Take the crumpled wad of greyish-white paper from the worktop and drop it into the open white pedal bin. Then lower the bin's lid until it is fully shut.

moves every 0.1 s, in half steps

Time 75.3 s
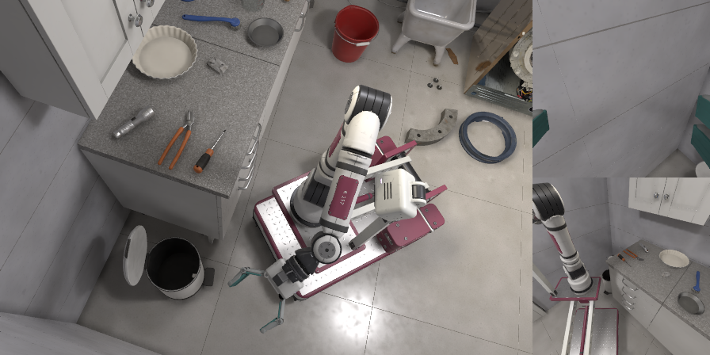C568 R514766271425538446443503582120e584713383

R501496503
R496498505500502500500
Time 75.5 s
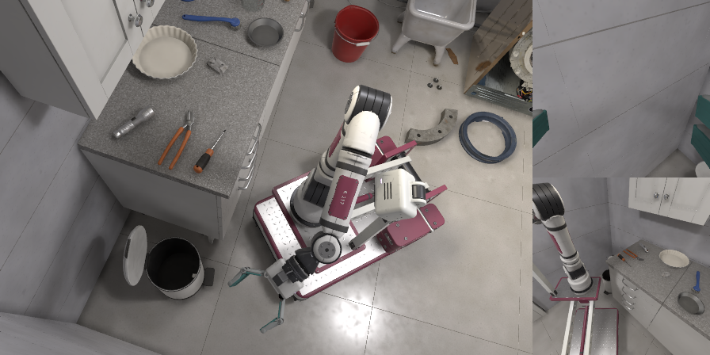C568 R514766271425538446443503582120e584713383

R486502512503504499500
R470506520505508498500
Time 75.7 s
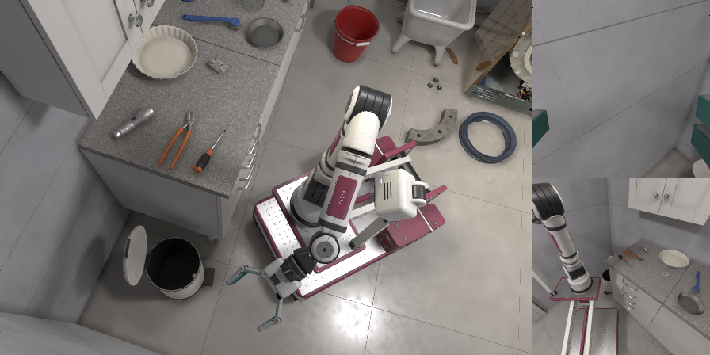C568 R512766272424539448444503583120e584713383

R455510531507512494500
R437518541509516493500
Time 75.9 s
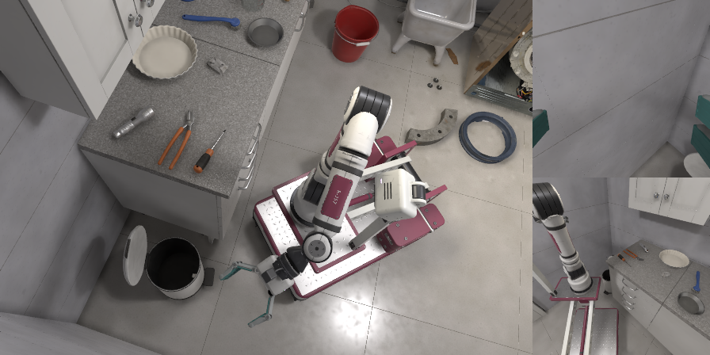C568 R506768276423542453449502586120e583713382

R422522552514520493500
R414524557515522491500
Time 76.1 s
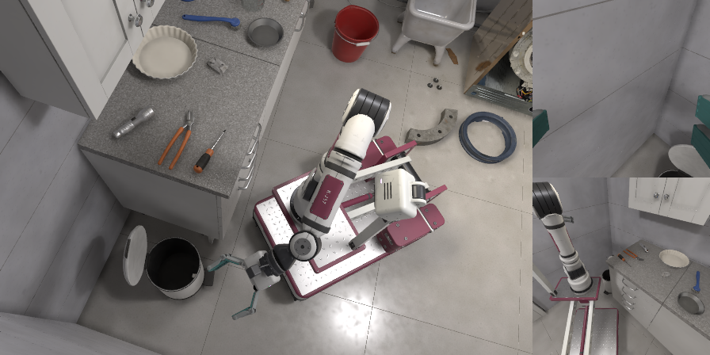C568 R499770280421546459454499589120e582712380

R415524560515522491500
R417524565514522493500
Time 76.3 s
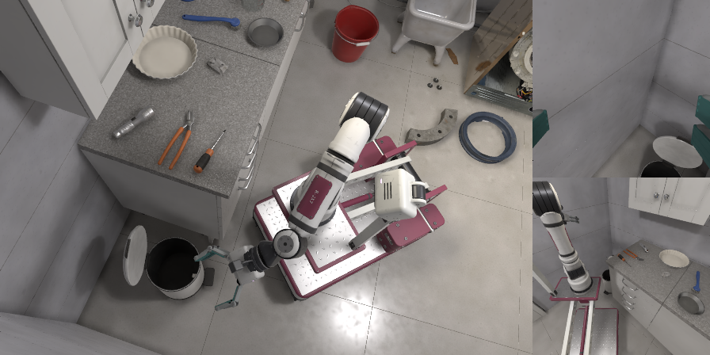C568 R487774288420552471463494593120e580712377

R421524571512522492500
R426522575509522493500
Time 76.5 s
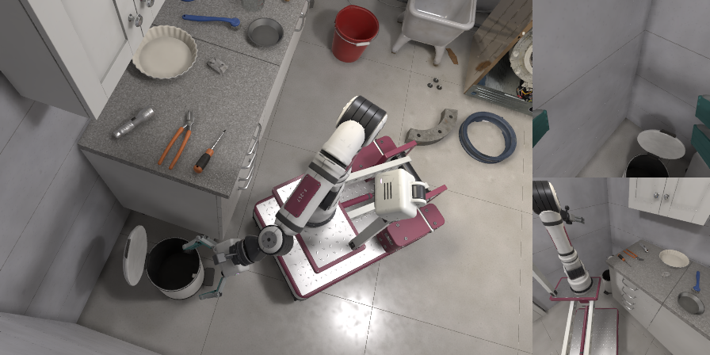C568 R478777295419555479470492595120e579712374

R430522579509520493500
R433522585509520493500
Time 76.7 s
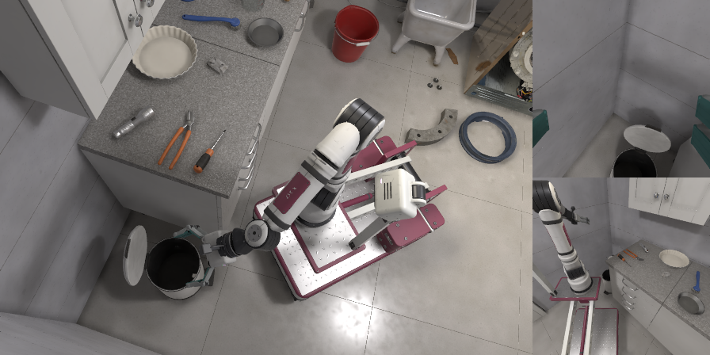C568 R471780304420558487477489597120e577711371

R434522587509520493500
R437522589509520493500
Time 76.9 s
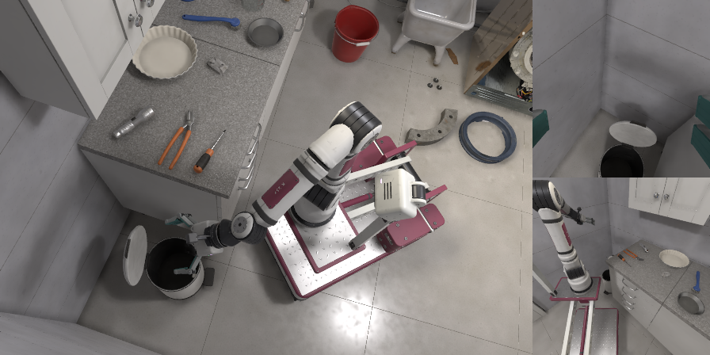C568 R465782311420560493482487597120e574711369

R442522588508520492500
R447520593507518494500
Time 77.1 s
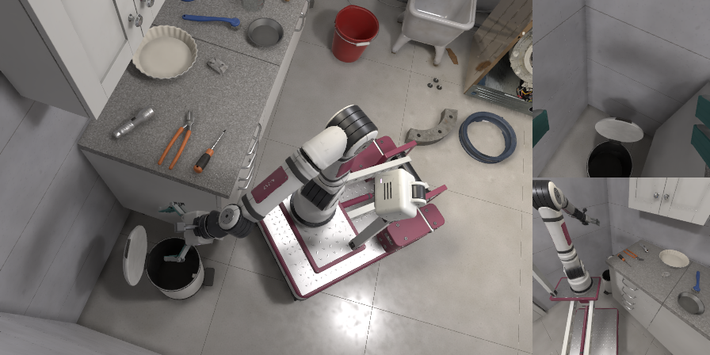C568 R457786323422563502490484598120e572711367

R451520597506518496500
R459520600506518496500
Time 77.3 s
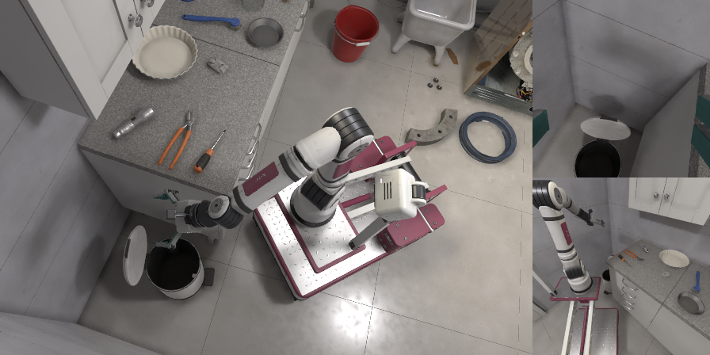C568 R451788333424564509496482598120e569712365

R465520600504518495500
R469518602504516495500
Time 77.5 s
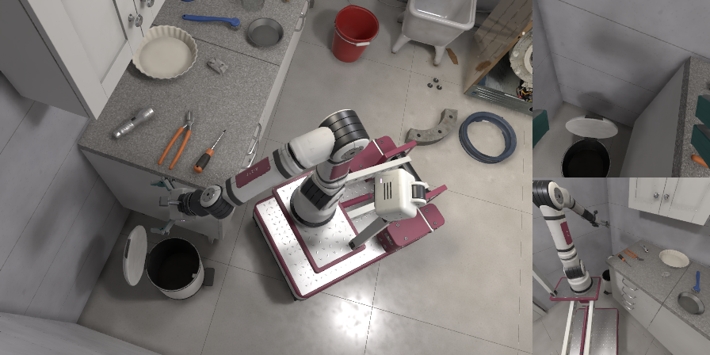C568 R447791344426565515502480598120e567712364

R470518604504516495500
R472520605503516497500
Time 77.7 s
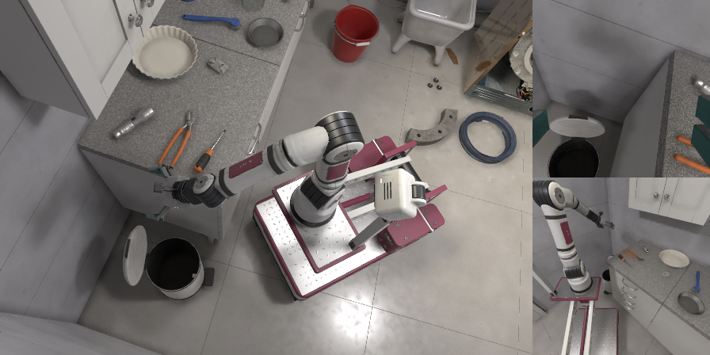C568 R444793355428567520507479597120e564712363

R473520606503516497500
R481520605503516497500
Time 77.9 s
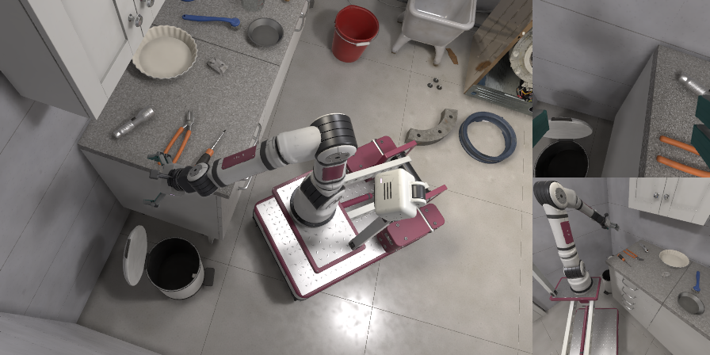C568 R441795364430567523511478597120e561713362

R489518606501516498500
R494518608501514498500
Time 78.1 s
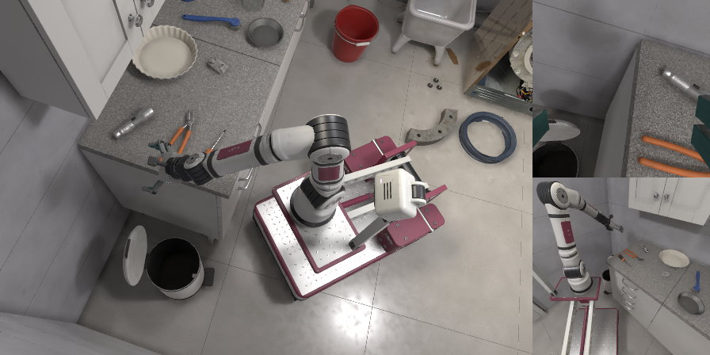C568 R439798378432568529518478596120e558713362

R500518610503514499500
R502518609502514501500
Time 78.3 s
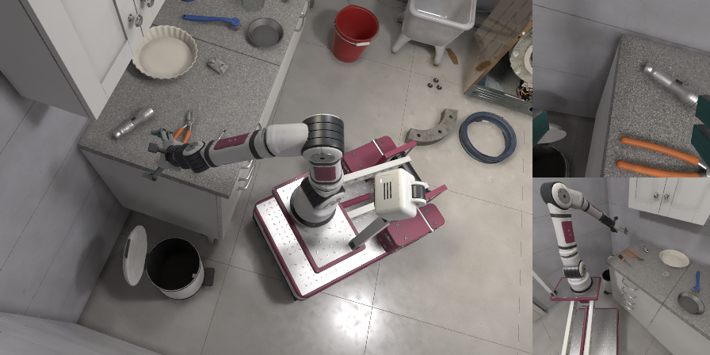C568 R439801390434568533523476595120e555714362

R505518608500514500500
R508520607500514500500
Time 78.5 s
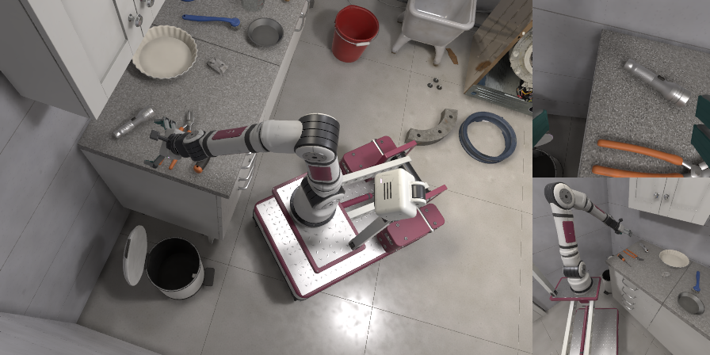C568 R439803398435568535526477594120e552714363

R509518608502514501500
R514516608502512501500
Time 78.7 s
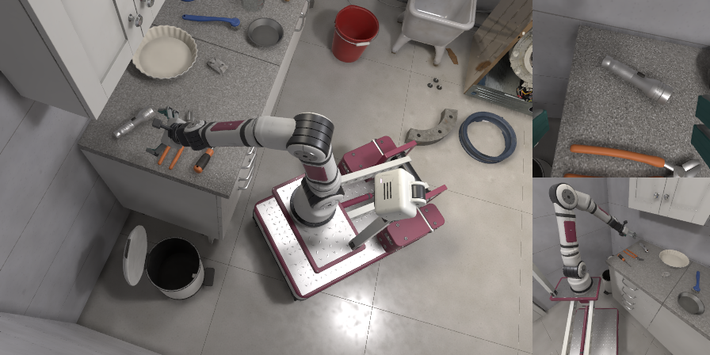C568 R440806413438568539532476592120e548715364

R520516608500512500500
R526516604499512502500
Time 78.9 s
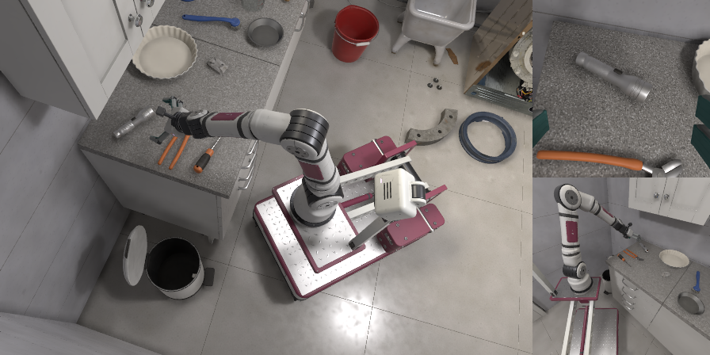C568 R442808425439568542536477590120e545716366

R533518603501514503500
R539518600501512503500
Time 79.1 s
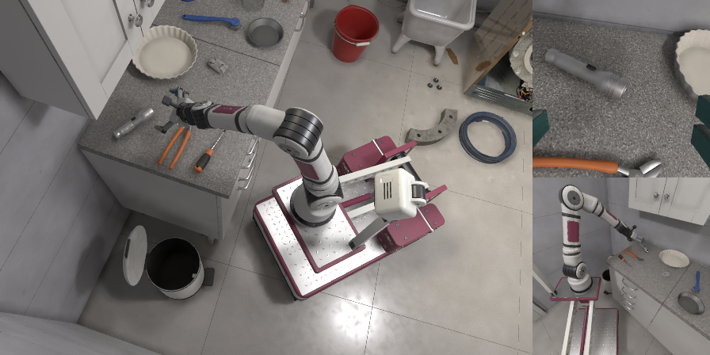C568 R446811436441567545541477588120e541718367

R539516599500512504500
R541516604500512504500e468514530
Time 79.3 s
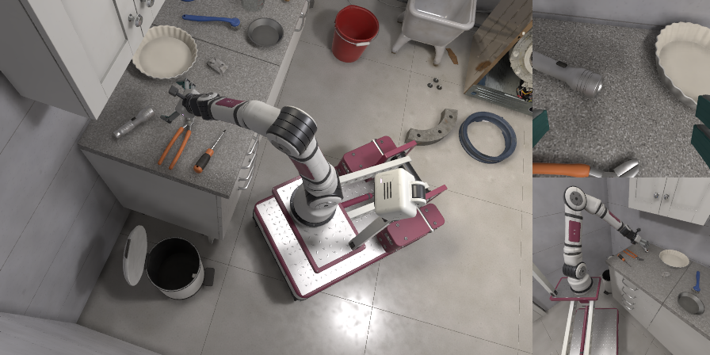C568 R450813446442566547545478587120e538719369

R540518601501512503500e471514540
R549516602500512504500e471516538
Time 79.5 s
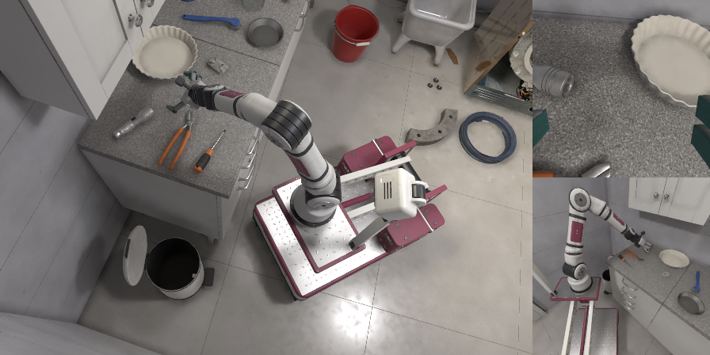C568 R454815458443565550549478585120e535720374

R551518592500512504500e469520533
R558518591500512504500e471520533
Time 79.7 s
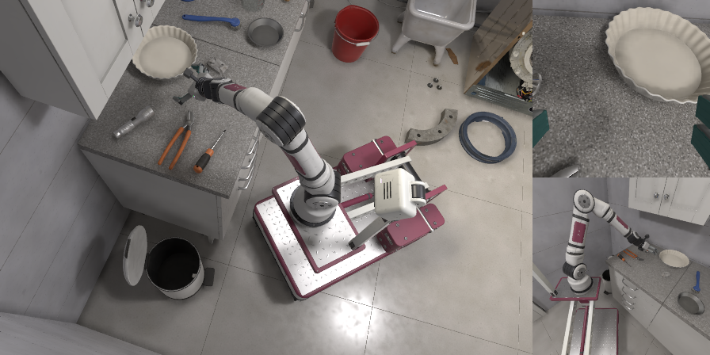C568 R459818468444564552553479582120e532722377

R561518588500510504500e472520536
R568516587500510504500e473520539
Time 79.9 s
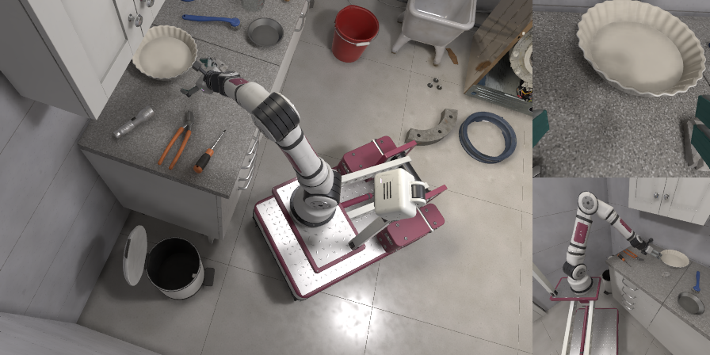C568 R466820477445564554556480580120e529725382

R571518586502512505500e476522542
R570518583502512505500e478524547
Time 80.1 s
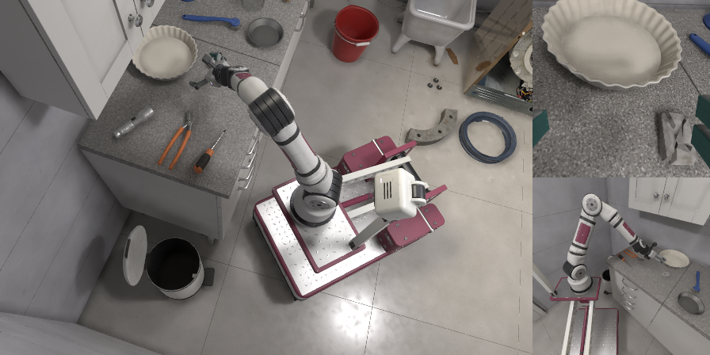C568 R473822487446562557560480578120e526727386

R568518580502510505500
R564514574500510504500
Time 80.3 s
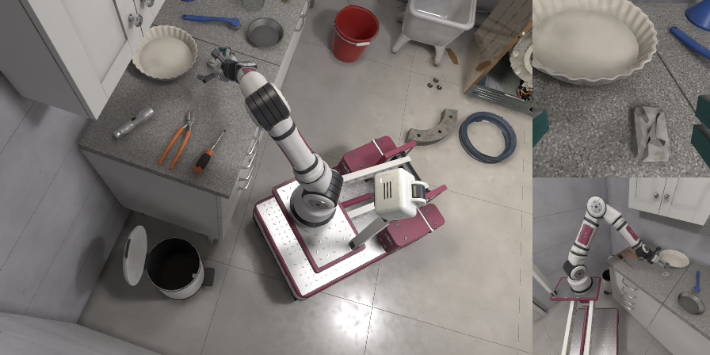C568 R481824496447561559563481575120e524730392

R553512561500508504500
R538508544501506503500
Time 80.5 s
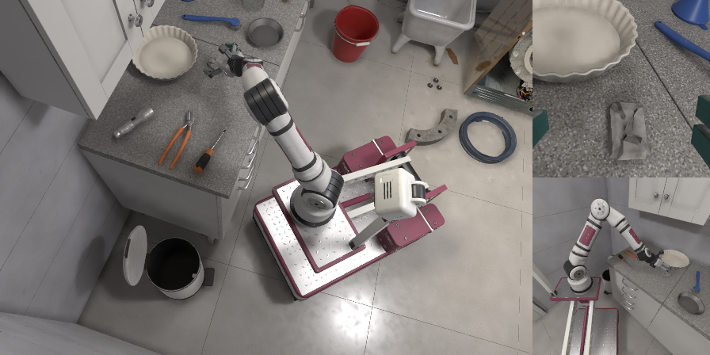C568 R485826502448560560565482574120e523732397

R528506531
R515500515502502501500
